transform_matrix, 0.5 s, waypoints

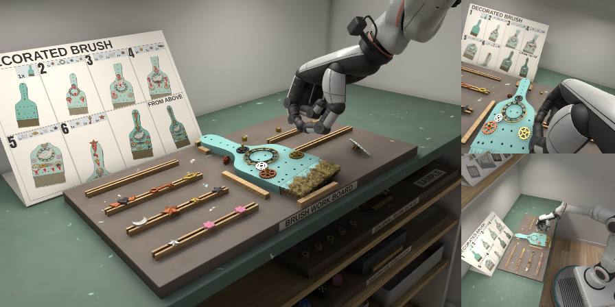R 427 -434 893, 20 29 -94, 87 -49 3, 0, tips 25 57 155, 27 76 157, 9 61 105, -14 57 94, -30 56 84. Base. Camera 183 320 1205, 44 -80 -41, -89 -46 -4
matrix: 0.448 0.872 0.199 0.427 0.822 -0.489 0.293 -0.434 0.352 0.032 -0.935 0.893; gripper: 0.000; thumb: 0.025 0.057 0.155; index: 0.027 0.076 0.157; middle: 0.009 0.061 0.105; ring: -0.014 0.057 0.094; little: -0.030 0.056 0.084
base: 0.000 0.000 0.000

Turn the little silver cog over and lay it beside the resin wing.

matrix: 0.282 0.951 0.124 0.437 0.909 -0.307 0.284 -0.423 0.308 0.033 -0.951 0.896; gripper: 0.009; thumb: 0.025 0.043 0.155; index: 0.025 0.089 0.157; middle: 0.009 0.062 0.105
